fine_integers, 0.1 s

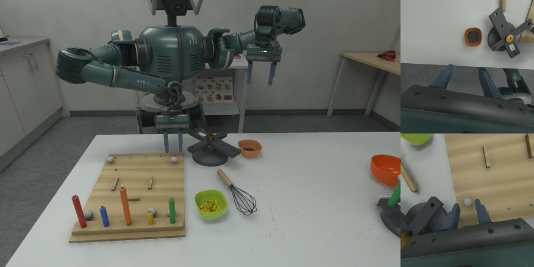R 396 -102 809, 39 -10 -91, -25 -97 0, 36. L 379 228 1021, 0 0 -100, -46 -89 0, 64. Base. Camera 1106 -262 1265, -83 30 -48, 34 94 1
39569,-10161,80936,30023,-3755,6357,3576,37925,22798,102053,30530,-7365,-59,6362,0,0,0

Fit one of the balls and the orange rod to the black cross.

40097,-10266,80036,30020,-3766,6357,3576,37945,22793,102035,30530,-7366,-61,6362,-17,-2,0
